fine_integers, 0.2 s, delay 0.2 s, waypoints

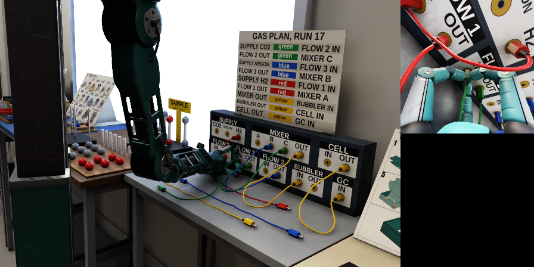R 509 364 45, 93 36 -10, 37 -80 48, 10, tips 0 -13 135, 11 7 136, -12 7 136. Base. Camera -50 -882 456, 31 93 -22, 95 -31 3
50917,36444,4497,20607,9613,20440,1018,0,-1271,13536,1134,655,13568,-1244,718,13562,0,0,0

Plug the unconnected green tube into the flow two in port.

50823,36299,4403,20805,9604,20262,3365,0,-2654,13669,2213,1300,13671,-2245,1319,13655,24,-2,-5
